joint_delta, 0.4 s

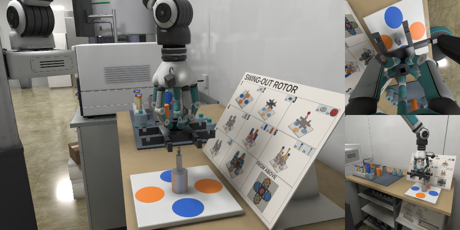R joints 68 41 96 1 44 -155, 277 -521 180, 1 2 -100, 6 100 2, 27, tips 0 -21 146, 21 -6 145, 13 17 146, -12 17 145, -21 -7 146. Torso joints 839. Base. Camera -87 -1059 376, 53 80 -27, 83 -56 -3

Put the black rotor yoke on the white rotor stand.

R533540436496522470485t500524485i468508477m479472476r520473477l533510477 B500500500
